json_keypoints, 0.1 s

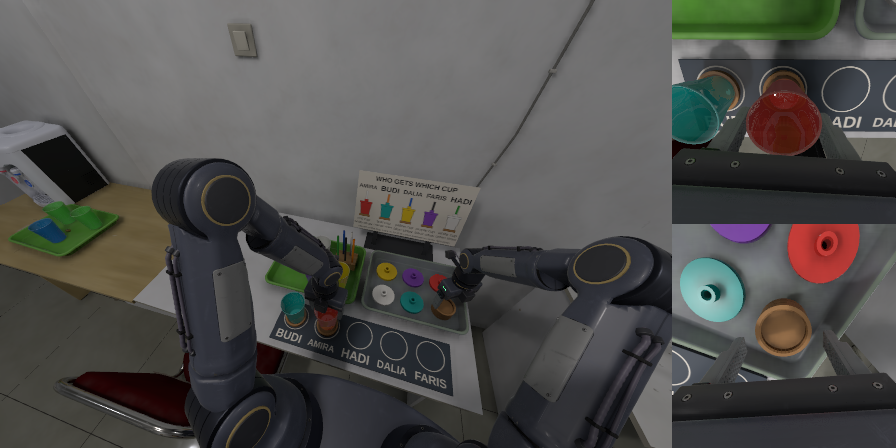R 502 -243 75, 0 0 -100, 50 -86 0, 87. L 342 133 121, 0 0 -100, -9 -100 0, 75. Base. Camera 52 22 788, 69 19 -70, 27 -96 0
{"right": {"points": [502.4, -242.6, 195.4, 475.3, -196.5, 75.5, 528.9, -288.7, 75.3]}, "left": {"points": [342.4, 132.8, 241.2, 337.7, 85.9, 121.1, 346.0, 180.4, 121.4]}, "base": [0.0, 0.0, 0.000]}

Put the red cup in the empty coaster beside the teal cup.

{"right": {"points": [502.2, -243.1, 188.7, 475.1, -196.9, 68.8, 528.7, -289.2, 68.6]}, "left": {"points": [341.0, 132.9, 235.8, 336.5, 89.1, 115.6, 344.3, 177.7, 115.9]}, "base": [-0.1, 0.0, 0.000]}
